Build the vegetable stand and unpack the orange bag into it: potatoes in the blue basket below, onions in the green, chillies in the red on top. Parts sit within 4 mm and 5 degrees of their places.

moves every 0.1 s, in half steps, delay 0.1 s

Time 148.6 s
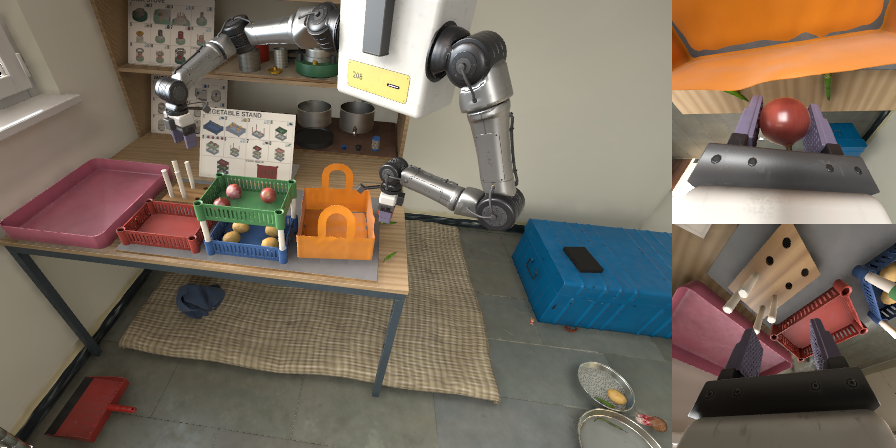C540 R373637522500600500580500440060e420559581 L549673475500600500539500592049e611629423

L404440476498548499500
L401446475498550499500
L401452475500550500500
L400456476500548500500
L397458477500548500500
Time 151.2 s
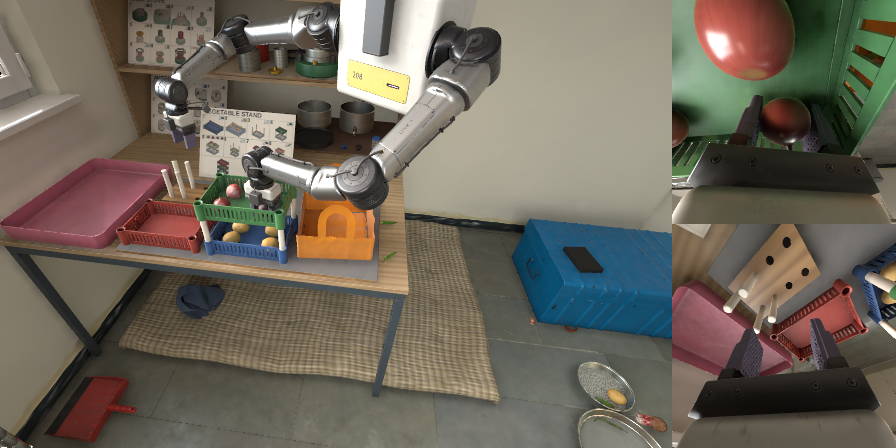C540 R373637522500600500580500440060e420559581 L453660451500600500591500459049e520600407

L500500500500500500514
L500500500500500500512
hold
hold
hold
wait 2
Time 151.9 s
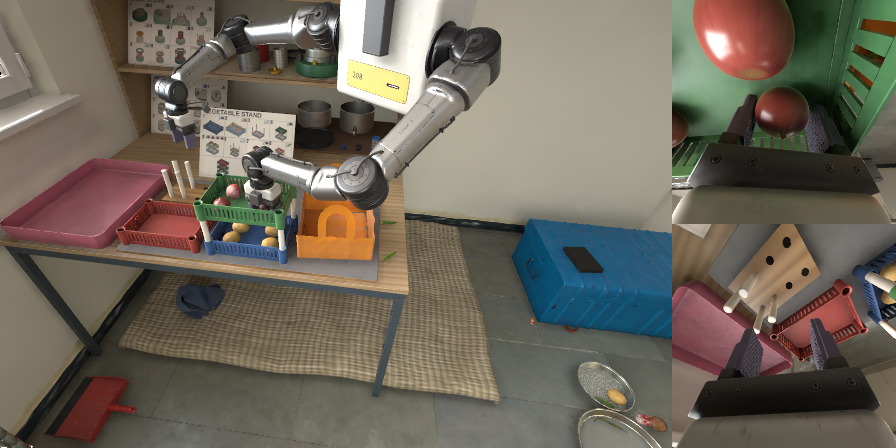C540 R373637522500600500580500440060e420559581 L453660451500600500591500459061e520600407

hold
hold
hold
hold
hold
R491484491 L500478500
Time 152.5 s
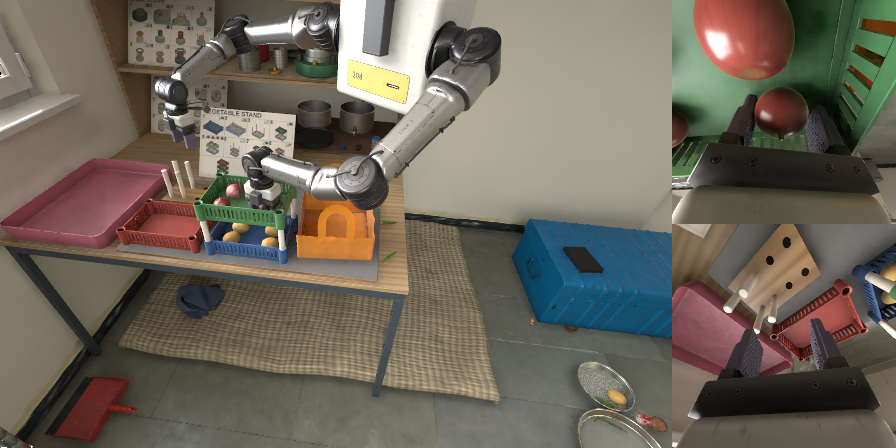C540 R373637522500600500580500440060e420559581 L453660451500600500591500459061e520600407

R479464478 L500454500
R464440464 L503430495
R457426456 L511418488
R453418452 L530418471
R454418450 L550430449
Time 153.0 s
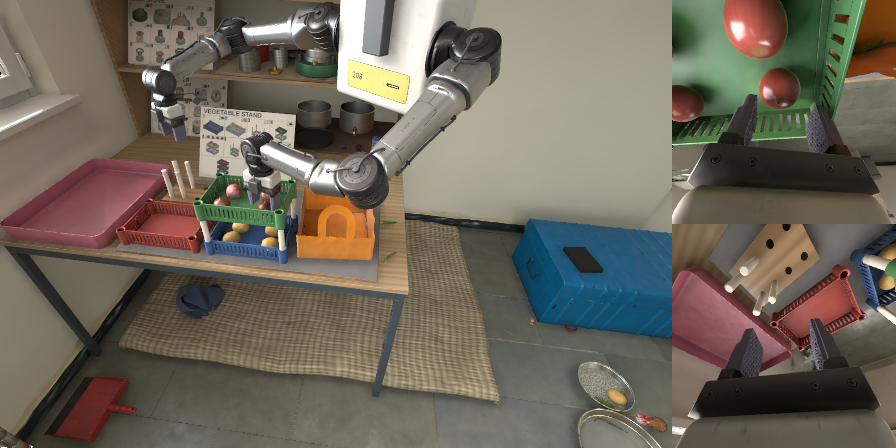C540 R366624515500600500580500441060e416561575 L455645450500600500591500459061e521595399

R457420452 L564442436
R460428455 L570450432
R466440465 L570454432
R473456473 L571456430
R487476487 L574456430
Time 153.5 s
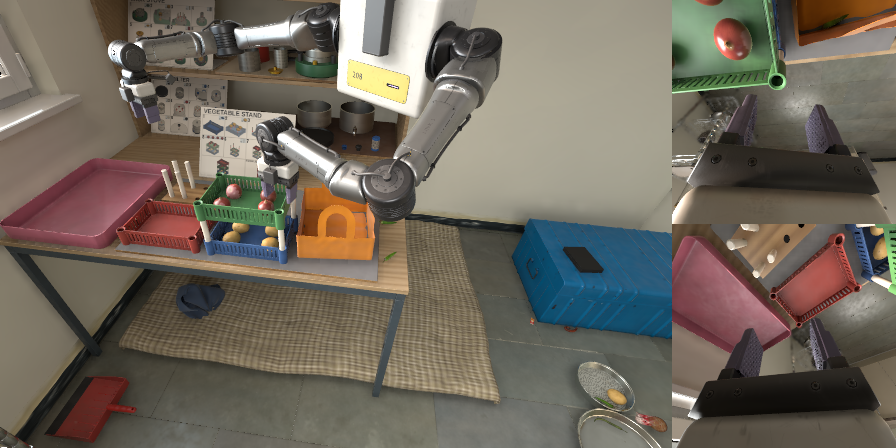C540 R355605504500600500580500440060e411561563 L471630433499600500591501459061e537589381

R496492496 L574460430
L574464430
L574468428
L576474424
L578482425
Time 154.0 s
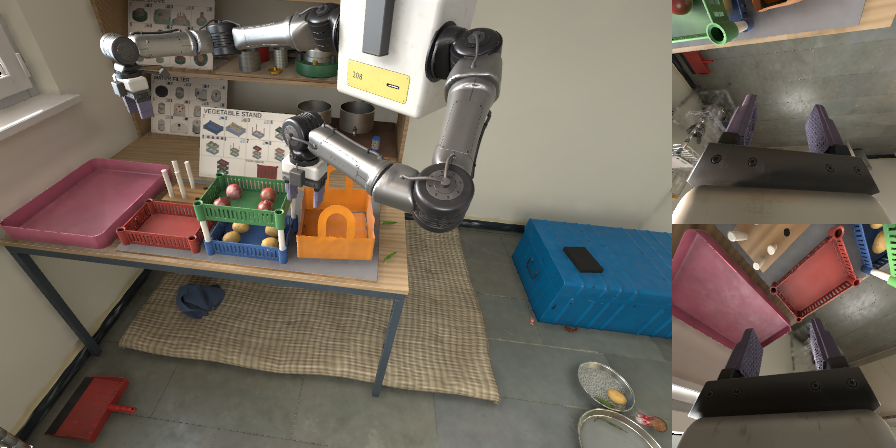C540 R354603503500600500580500441060e411561562 L490620415499600500591501459061e560582367

L578492425
L578498425
L578506425
L578510425
L576512424
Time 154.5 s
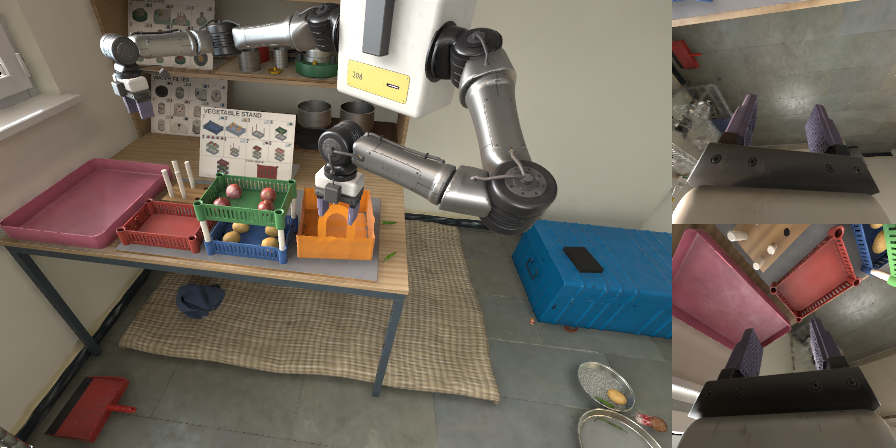C540 R354603503500600500580500441060e411561562 L511619395500600500591500459061e588575362

L575510426
L574510430
L566510435
L554510446
L540506460
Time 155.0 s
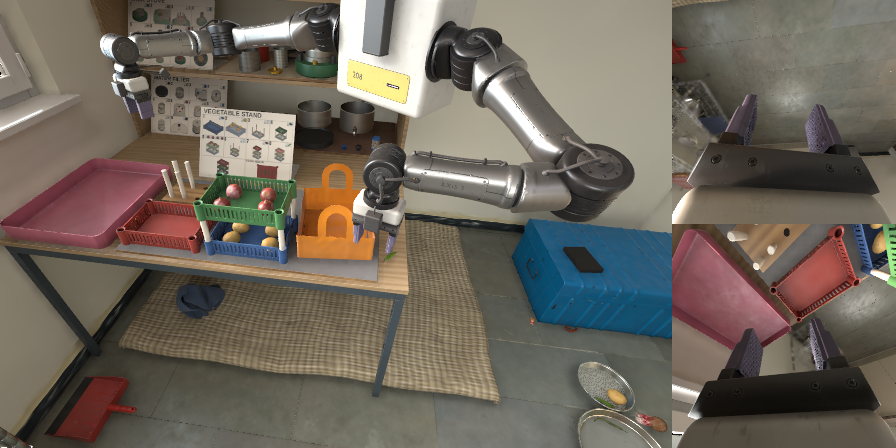C540 R354603503500600500580500441060e411561562 L530622377500600500591500459061e611568364

L522502478
hold
hold
hold
B500500499
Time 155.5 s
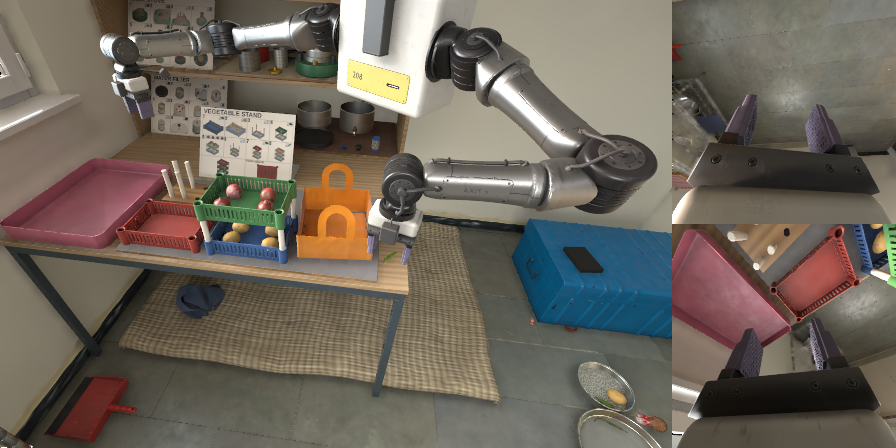C540 R354603503500600500580500440060e411561562 L534622373500600500591500459061e614566364

B501498491
B503495477
B507491460
B510488446
L497500501 B512486436
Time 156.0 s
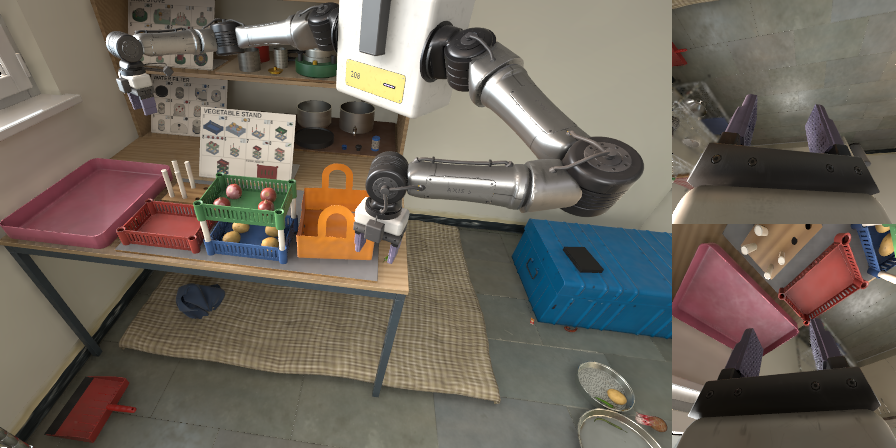C540 R352604523500600500574500433060e414561576 L517622375500600500587500450061e596566359

B513486430
B514486429
B514487432
B513489440
B511492451
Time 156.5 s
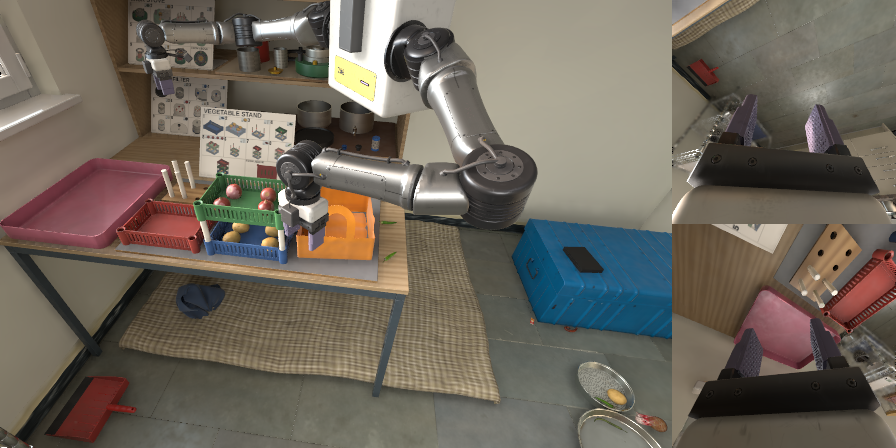C540 R353603567500600500557500418060e427561607 L481622386500600500573500432061e551566352

B508495466
B504498483
hold
hold
hold
